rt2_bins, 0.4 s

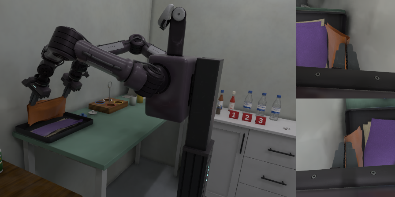R 671 39 156, 50 1 -87, -87 -1 -50, 2. L 669 251 157, 50 0 -87, 87 0 50, 3. Base. Camera -256 950 489, 39 -88 -25, -90 -43 8

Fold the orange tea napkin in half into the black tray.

0 125 126 120 128 128 128 243 124 126 119 128 127 130 242 128 128 128
